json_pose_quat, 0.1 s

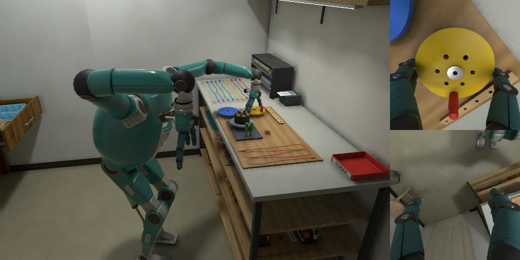R 367 -485 296, 0 0 -100, 0 100 0, 126, tips 0 -75 146, 12 74 147, -12 74 147. L 551 542 34, 1 0 -100, 52 86 0, 126, tips 0 80 143, 12 -78 145, -12 -78 145. Base. Camera 592 -1274 785, -21 87 -45, 97 22 -2
{"right": {"position": [0.367, -0.485, 0.296], "rotation": [0.000, 0.000, -1.000, 0.000], "gripper": 0.126, "thumb": [0.000, -0.075, 0.146], "index": [0.012, 0.074, 0.147], "middle": [-0.012, 0.074, 0.147]}, "left": {"position": [0.551, 0.542, 0.034], "rotation": [0.003, 0.269, 0.963, 0.002], "gripper": 0.126, "thumb": [0.000, 0.080, 0.143], "index": [0.012, -0.078, 0.145], "middle": [-0.012, -0.078, 0.145]}, "base": [0.000, 0.000, 0.000]}

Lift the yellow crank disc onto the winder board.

{"left": {"position": [0.551, 0.542, 0.048], "rotation": [0.003, 0.264, 0.964, 0.002], "thumb": [0.000, 0.083, 0.141], "index": [0.012, -0.081, 0.143], "middle": [-0.012, -0.082, 0.143]}}
